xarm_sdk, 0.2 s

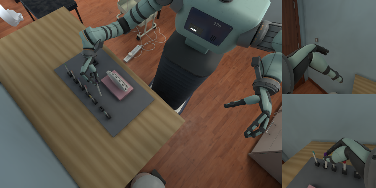R 549 -281 170, 20 79 -57, 98 -22 4, 0, tips 12 31 105, 15 45 106, 4 34 57. L 466 227 394, 72 -43 -54, -66 -67 -35, 81, tips 13 10 103, 18 -89 104, 3 -89 105. Base. Camera 736 29 829, -36 -16 -92, -55 83 8
right.set_servo_cartesian([548.8, -280.5, 170.5, 175.8, -54.9, 80.9])
right.set_gripper_position(0)
right.move_thumb(12.5, 31.4, 105.0)
right.move_index(14.7, 45.4, 106.0)
right.move_middle(4.4, 34.1, 57.1)
left.set_servo_cartesian([466.3, 227.1, 393.7, -147.3, -49.8, -70.7])
left.set_gripper_position(850)
left.move_thumb(12.7, 10.3, 103.3)
left.move_index(17.8, -89.0, 104.3)
left.move_middle(3.4, -89.5, 105.3)
base.move(0.0, 0.0, 0.0)

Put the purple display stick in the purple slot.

right.set_servo_cartesian([516.8, -319.9, 174.7, 176.1, -63.4, 81.1])
right.move_thumb(13.6, 39.3, 102.8)
right.move_index(15.5, 36.6, 103.1)
right.move_middle(4.4, 34.0, 57.2)
left.set_servo_cartesian([466.4, 226.8, 393.7, -147.4, -49.8, -70.6])
base.move(0.0, -0.1, 0.0)
